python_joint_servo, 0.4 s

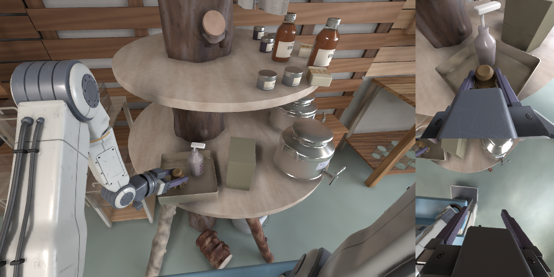R joints 50 -2 69 0 113 -50, 461 -398 522, 0 0 -100, 0 -100 0, 80. L joints 1 47 138 -43 -60 -4, 704 51 62, 60 -58 -55, -70 -72 -1, 47. Torso joints 868. Camera 244 -9 637, 75 -8 -66, -10 -99 0
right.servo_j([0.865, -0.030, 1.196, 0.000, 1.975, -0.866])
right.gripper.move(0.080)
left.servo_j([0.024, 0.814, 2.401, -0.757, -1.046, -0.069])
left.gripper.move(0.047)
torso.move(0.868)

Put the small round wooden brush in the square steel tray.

left.servo_j([0.023, 0.883, 2.377, -0.739, -1.079, -0.104])
left.gripper.move(0.037)
